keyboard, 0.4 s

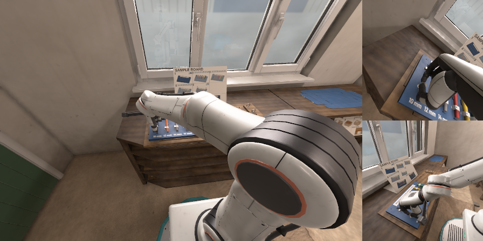R -154 519 514, 1 100 -1, -13 1 99, 0, tips 25 52 154, 26 80 157, 9 64 89, -14 61 80, -31 59 72. Base. Head -7 42. Camera 578, 0 67 74, 100 0 0

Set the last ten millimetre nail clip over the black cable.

> d2
